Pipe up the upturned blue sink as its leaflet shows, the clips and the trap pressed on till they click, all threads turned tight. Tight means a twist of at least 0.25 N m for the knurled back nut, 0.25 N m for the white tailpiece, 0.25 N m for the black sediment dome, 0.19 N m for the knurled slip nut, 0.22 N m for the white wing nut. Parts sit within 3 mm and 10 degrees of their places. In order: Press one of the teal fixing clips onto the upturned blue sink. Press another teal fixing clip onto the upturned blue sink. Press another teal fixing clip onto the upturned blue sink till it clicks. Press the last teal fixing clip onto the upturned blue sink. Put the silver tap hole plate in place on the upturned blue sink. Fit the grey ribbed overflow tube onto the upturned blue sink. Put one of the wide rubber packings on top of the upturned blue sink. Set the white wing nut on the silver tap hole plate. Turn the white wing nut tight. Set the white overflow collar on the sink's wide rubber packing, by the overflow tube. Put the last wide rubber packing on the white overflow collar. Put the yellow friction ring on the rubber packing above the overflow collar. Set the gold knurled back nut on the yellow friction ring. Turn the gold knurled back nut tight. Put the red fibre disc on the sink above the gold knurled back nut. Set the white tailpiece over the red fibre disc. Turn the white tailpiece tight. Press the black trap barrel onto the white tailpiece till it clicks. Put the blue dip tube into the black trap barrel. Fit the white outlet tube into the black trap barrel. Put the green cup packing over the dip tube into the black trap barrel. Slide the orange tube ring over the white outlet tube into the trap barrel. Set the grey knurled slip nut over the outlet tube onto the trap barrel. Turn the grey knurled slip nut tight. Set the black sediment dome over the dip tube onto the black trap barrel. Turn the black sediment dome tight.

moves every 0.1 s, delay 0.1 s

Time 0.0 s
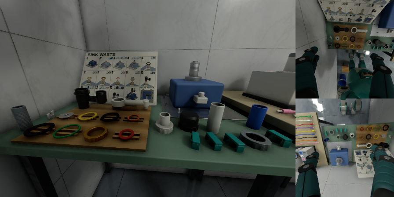C518 R531431314500600500400500507126t500425646i512574647m488574647e587409278 L447436342500600500600500492126t500575645i512426647m488426647e480412286 E505518

hold
R500497500 L500497500
R500491499e499493499 L500491499e500493499
R500483498501500500500e500484497 L500482498501500500500e500484498
R500476498e498478496 L500475498e498478497
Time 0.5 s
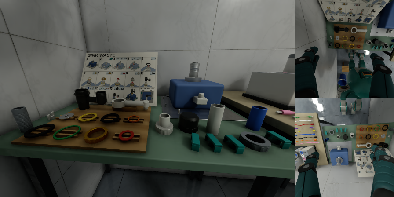C518 R530425311500600501400500508126t500425646i512574647m488574647e585404275 L446430340500600501600500492126t500575645i512426647m488426647e478407283 E505518

R500472498e495475494 L500471498e493475496
R500474499e496476494 L499474499e494476496
R499477499501500500500e497477495 L499478499501500500500e496478497
R500481499e498480496 L500481500e498481497
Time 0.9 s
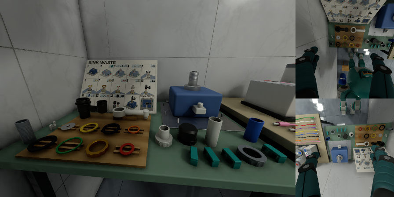C518 R530424307500600502400500509126t500425646i512574647m488574647e584403268 L447428337500600502600500490126t500575645i512426647m488426647e476407278 E505518

R500482499e498481497 L500481500e497481498
R500480500e498480496 L500480500e496480498
R500480500e497479496 L500480500e496479497
R500482500e497480496 L500482500e495480497
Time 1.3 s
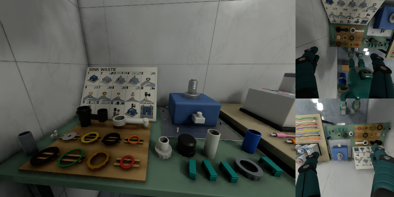C518 R530425304500600502400499508126t500425646i512574647m488574647e583405264 L446429333500600502600500491126t500575645i512426647m488426647e475408274 E505518

R500485502e497483498 L500486501499500500500e495483499
R500493504499500500500e499487499 L500494504e496487500
R501501505498500500500 L500502505499500500500
R501505504 L501506504
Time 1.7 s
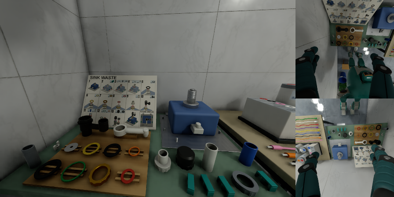C519 R531434304500600501400500506126t500425646i512574647m488574647e584411264 L446438332500600501600500493126t500575645i512426647m488426647e474415272 E505518

L501504502499500500500
hold
hold
L500498498
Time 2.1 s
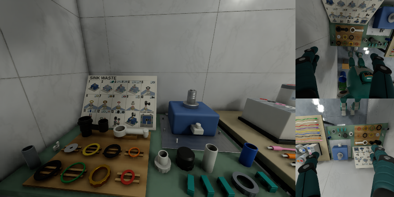C519 R531436304500600500400500506126t500425646i512574647m488574647e584413264 L446440332500600500600500493126t500575645i512426647m488426647e474417272 E505518

L500497500501501500500
L501492501503502501500
L502485500506503503500e505497495
L504478499509504505500e510499493
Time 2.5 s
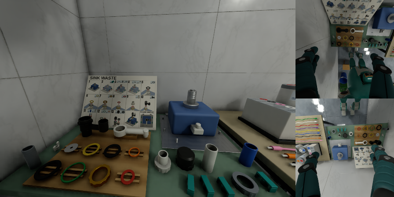C519 R531436304500600500400500506126t500425646i512574647m488574647e584413264 L447437332498600504600502491126t500575645i512426647m488426647e475416271 E505518

L505471499512506507500e511497492
L508464498514508508500e513498489
L511457496516510510500e515497486
L514449493518511513500e516497484
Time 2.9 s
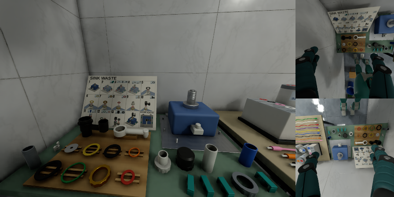C519 R531436304500600500400500506126t500425646i512574647m488574647e584413264 L450422332487596526597518481126t500575645i512426647m488426647e480415266 E505518

L518444488520512515500e519498481
L523440484521514517500e520499480
L528437478521514519500e520499479
L533438473521514520500e520501479
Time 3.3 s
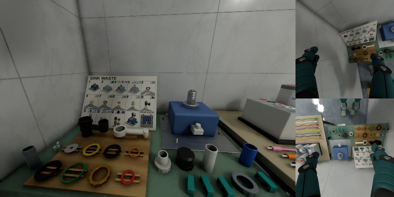C519 R531436304500600500400500506126t500425646i512574647m488574647e584413264 L459395326473578557583548473126t500575645i512426647m488426647e489414258 E505518

R500500500 L537440468521513521500e520503478
L539443463520512522500e519503478
L540447459519511522500e517504479
L540454457518510521500e517505480
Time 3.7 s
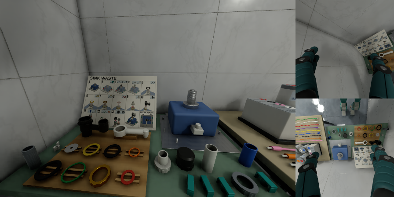C519 R531436304500600500400500506126t500425646i512574647m488574647e584413264 L476369311465546582557580480126t500575645i512426647m488426647e497416249 E505518

L539462459516509520500e515506483
L536468461513507518500e511504484
L531476466511505515500e509504487
L525482472509504512500e507504490
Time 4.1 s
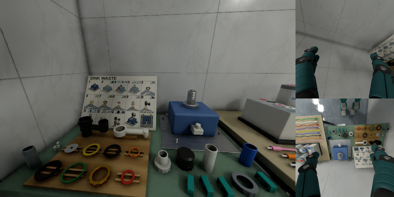C519 R531436304500600500400500506126t500425646i512574647m488574647e584413264 L492354295465518592531595493126t500575645i512426647m488426647e503418242 E505518

L517488480507503508500
L509494489504502504500
L503498496
hold
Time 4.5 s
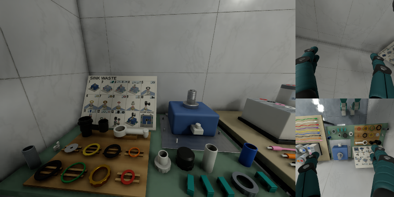C519 R531436304500600500400500506126t500425646i512574647m488574647e584413264 L497351289467509594523597499126t500575645i512426647m488426647e504419240 E505518

hold
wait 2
R501498499
R502499498500498500500t500504500i500496500m500496500
R504509496501496501500t500512500i500488500m500488500e512499493
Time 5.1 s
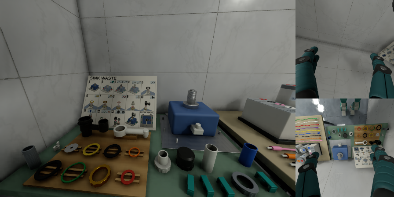C519 R531435304500600500400500505126t500426646i512572647m488572647e584413264 L497351289467509594523597499126t500575645i512426647m488426647e504419240 E505518

R506522494501493501500i500489500m500489500e521501489
R510538490502490501500t500510499i500490499m500490499e531510491
R512553488502489502500t500507499i500490499m500490499e538520494 L501500500
R513560488502488502500t500506500i500489500m500489500e539525494
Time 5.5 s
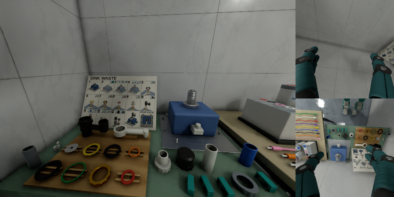C519 R535451300498600503400498492100t500440645i512557647m488557647e597417260 L497351289467509594523597498126t500575645i512426647m488426647e504419240 E505518

R513561487503487502500t500506500i500488500m500488500e536526493
R512562487503487502500t500507500i500487500m500487500
R512561487503487502500t500508500i500488500m500488500
R513562487502487501500t500508500i500488500m500488500
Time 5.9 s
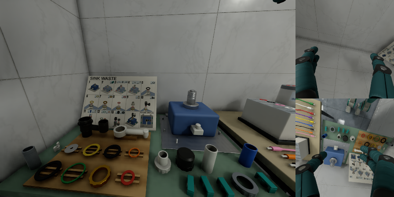C518 R541478296494600507404496473077t500448645i512543646m488543646e611429258 L497351290468509594523597498126t500575645i512426647m488426647e504419241 E505518

R513561487503487501500t500508500i500495500m500495500
R512561487503488501500t500509500i500495500m500495500
R512561487503488501500t500509500i500496500m500496500
R513561487503487501500i500499500m500499500e517522490
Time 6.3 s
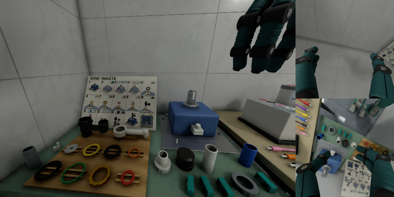C518 R546505290491599510411496455059t500459646i512535647m488535647e620441255 L497351290468509594523597498126t500575645i512426647m488426647e504419241 E505518

R513561487504487501500t500510499i500491499m500491499
R512560487504488501500t500503500i500498500m500498500
R512560487504488501500t500508499i500493499m500493499
R512557488504488500500t500501500i500502500m500502500
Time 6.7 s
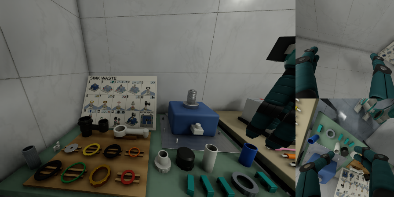C519 R551532284487598513422498438047t500466645i512530646m488530646e627452251 L497351289467509594523597499126t500575645i512426647m488426647e504419239 E505518

R511549490503490500500
R508536493502493500500
R505523496502495500500
R502510498
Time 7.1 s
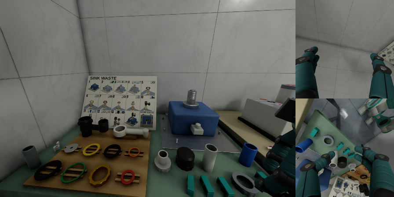C519 R555549280485598515430500429048t500467645i512532646m488532646e629461250 L497351289467509594523597498126t500575645i512426647m488426647e504419239 E505518

R501503499
hold
hold
B500500501
B501500510
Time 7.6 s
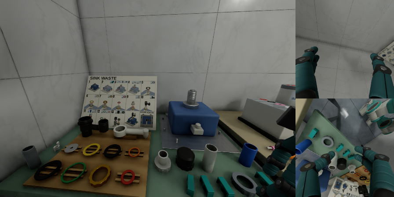C519 R555549280485598515430500429049t500467645i512532646m488532646e629461250 L497351289467509594523597499126t500575645i512426647m488426647e504419240 E505518

B502500526
B503500543
B503500556
B504500562
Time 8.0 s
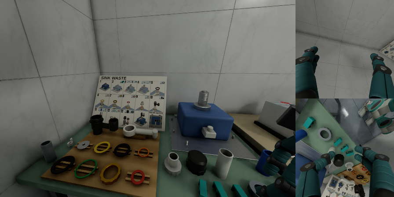C518 R550550282484598515432500427049t500467645i512532646m488532646e626462254 L492351289464509593523597499126t500575645i512426647m488426647e501419240 E505518

B504500562
B503500556
B502500544
B502500527
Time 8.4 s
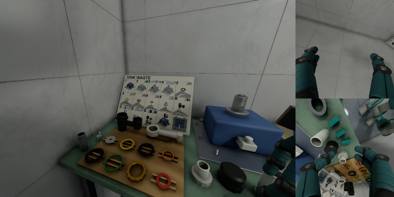C518 R555549283484598515431500428049t500467645i512532646m488532646e630461253 L497350291466509594523597499126t500575645i512426647m488426647e505418241 E505518

hold
hold
hold
hold
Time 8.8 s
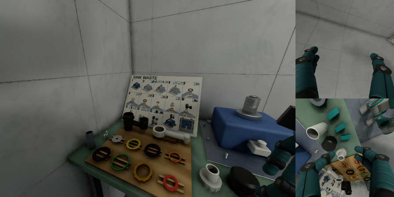C518 R553553280485598515428500430049t500467645i512532646m488532646e627465248 L496354290469509595523597498126t500575645i512426647m488426647e502423240 E505518

hold
hold
E496501
E476508
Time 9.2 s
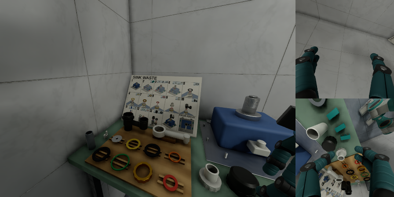C518 R553553280485598515429500430049t500467645i512532646m488532646e627465249 L496354290469509595523597498126t500575645i512426647m488426647e502423241 E505518

E445519
E414530
E398535
E402534
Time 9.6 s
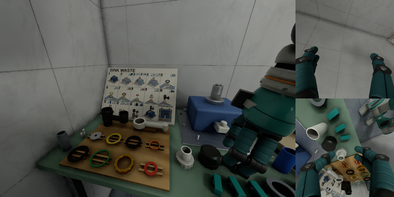C522 R544547288482598512442500418049t500467645i512532646m488532646e622459270 L485348288453509588523597502126t500575645i512426647m488426647e500416240 E487524

E427525
hold
hold
hold
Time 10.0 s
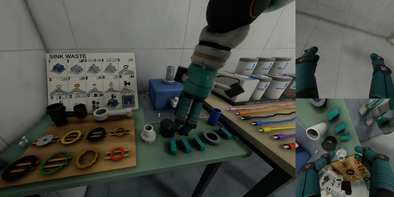C527 R519542301479598505475500403049t500467645i512532646m488532646e599455312 L465344279424509565521597510126t500575645i512426647m488426647e496412240 E473528

hold
hold
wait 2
R499506499
R499514499
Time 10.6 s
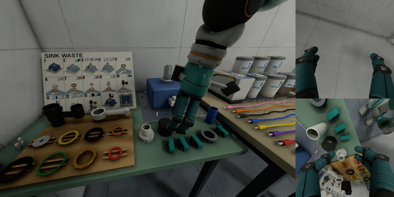C527 R518543301479598505477500403049t500467645i512532646m488532646e597455314 L464344278423509563520597511126t500575645i512426647m488426647e496412240 E473529

R498521498
R498523498500499500500
R498521498
R498516498
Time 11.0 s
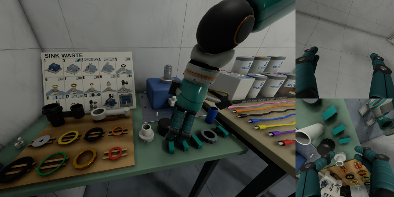C527 R517552300479598505478500402049t500467645i512532646m488532646e594461316 L464344278423509563521597511126t500575645i512426647m488426647e496412240 E473529

R499509499
hold
hold
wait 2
R500504500
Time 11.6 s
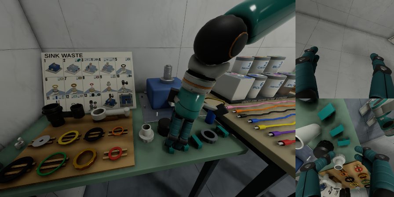C527 R517555300479598505478500402049t500467645i512532646m488532646e593463316 L464344278423509563521597511126t500575645i512426647m488426647e496412240 E473529

R501508500
R501515500
R501521500501501500500
R500522501
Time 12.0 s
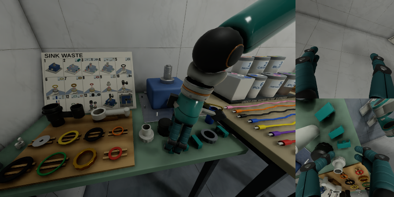C527 R517561300479598505477500403049t500467645i512532646m488532646e592468317 L464344278423509563521597511126t500575645i512426647m488426647e496412240 E473529

R500519501
R500512500
R500506500
R500502500
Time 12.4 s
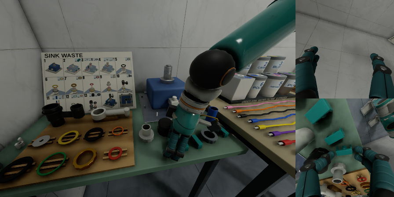C527 R517567300479598506477501403049t500467645i512532646m488532646e591472317 L464344278423509563521597511126t500575645i512426647m488426647e496412240 E473529

hold
hold
Rt500504500i500496500m500496500
Rt500511500i500489500m500489500
Rt500511500i500489500m500489500
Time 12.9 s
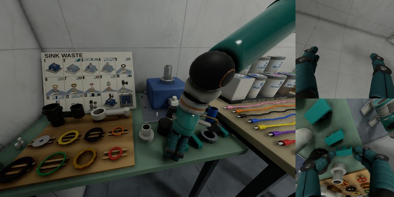C527 R517567300479598506477501403040t500471645i512528646m488528646e591472317 L464344278423509563521597511126t500575645i512426647m488426647e496412240 E473529

Rt500511500i500489500m500489500
Rt500504499i500496499m500499500
Rt500515494i500487496m500493497
Rt500525489i500478492m500486494
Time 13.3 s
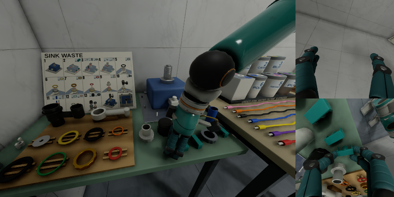C527 R517567300479598506477501403031t500476645i512527647m488520646e591472317 L464344278423509563521597511126t500575645i512426647m488426647e496412240 E473529

Rt500526488i500475491m500484494
Rt500526488i500470489m500487495
Rt500524490i500468489
Ri500467488m500497499
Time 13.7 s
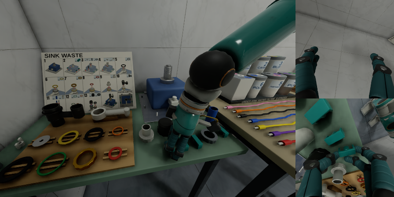C527 R517567300479598506477501403019t500481643i512530647m488504639e591472317 L464344278423509563521597511126t500575645i512426647m488426647e496412240 E473529

Ri500465487m500499500
hold
R500500500
R500497500
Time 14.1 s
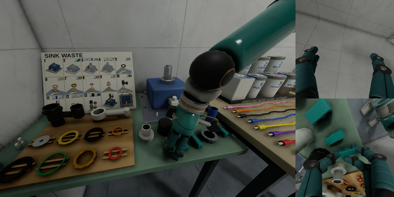C527 R517567300479598506477501403019t500481644i512530647m488503640e591471317 L464344278423509563521597511126t500575645i512426647m488426647e496412240 E473529

R500491500
R499481500
R499472501499501500500
R497468503498506500500
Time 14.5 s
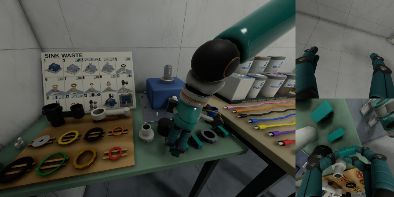C527 R517559300479598505476500403019t500481644i512530647m488503640e592466316 L464344278423509563520597511126t500575645i512426647m488426647e496412240 E473529

R494470506498511499500e498480501
R489480510497518499500e490487504
R486490514496525498500
R483496517495529498500
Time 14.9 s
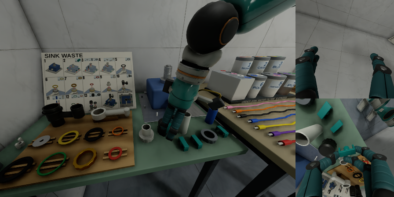C527 R513550304482598506452497412019t500481644i512530647m488503640e589461318 L464344278423509563521597511126t500575645i512426647m488426647e496412240 E473529

R482499517495531498500
R482500517496532498500
R483501518497532498500
R483501518497532498500
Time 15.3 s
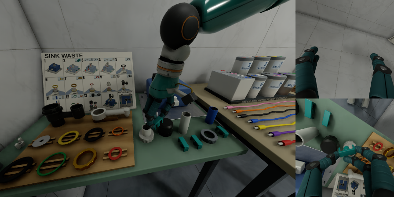C527 R505550312489599506417494445019t500481644i512530647m488503640e581464321 L464344278423509563521597511126t500575645i512426647m488426647e496412240 E473529

R482500518498532498500
R482500518498532498500e477504505
R483500518499532498500e478503504
R486500519500533498500e481504503
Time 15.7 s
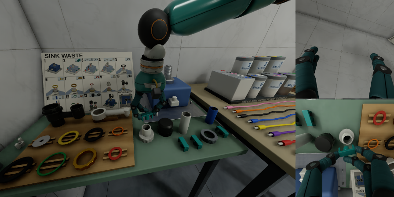C527 R497550320495600506401496490019t500481644i512530647m488503640e571467323 L464344278423509563521597511126t500575645i512426647m488426647e496412240 E473529

R490501520500532499500t500522491i500464486e484504502
R494501521500532499500
R497500523501532498500
R499500524501532498500
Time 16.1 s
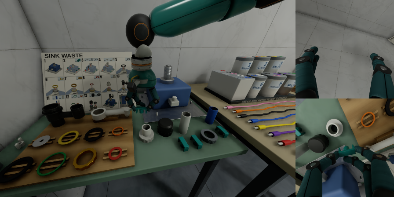C527 R494550329502600507408499538019t500481644i512530647m488503640e565468324 L464344278423509563520597511126t500575645i512426647m488426647e496412240 E473529

R500501525502533499500
R501501524503532499500
R501501524503532498500e488501501
R500500524503532498500e487500501
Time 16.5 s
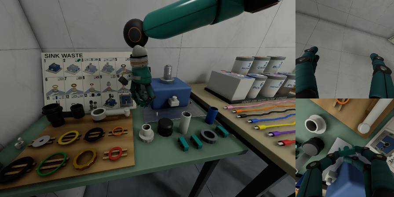C527 R495551340508599508437499577019t500481644i512530647m488503640e561470324 L464344278423509563520597511126t500575645i512426647m488426647e496412240 E473529

R499500524504532498500e486502500
R500501524505531499500e487503499
R501503523505529499500e486504499
R501507519504524499500
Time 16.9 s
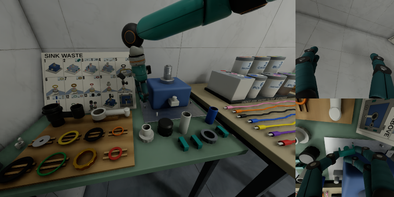C527 R495551350514599508479495598019t500481644i512530647m488503640e555471323 L464344278423509563521597511126t500575645i512426647m488426647e496412240 E473529

R501510514503519499500
R500510508502511499500
R500509504502505500500
R500506501
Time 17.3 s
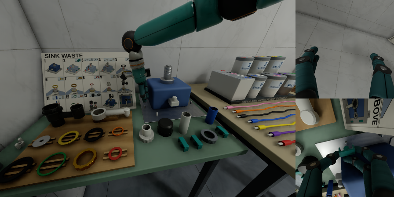C527 R495555354517598508498492600019t500481644i512530647m488503640e551474323 L464344278423509563521597511126t500575645i512426647m488426647e496412240 E473529

R500502501500500500500
R500500500
hold
hold
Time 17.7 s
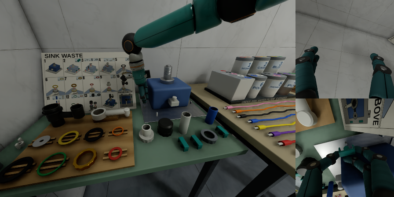C527 R495556354517598508498492600019t500481644i512530647m488503640e551475323 L464344278423509563521597511126t500575645i512426647m488426647e496412240 E473529

hold
R500502501500500498500
R500505501500501497500
R499506500501501497500t500521491i500464485m500500501
R499506500501500497500
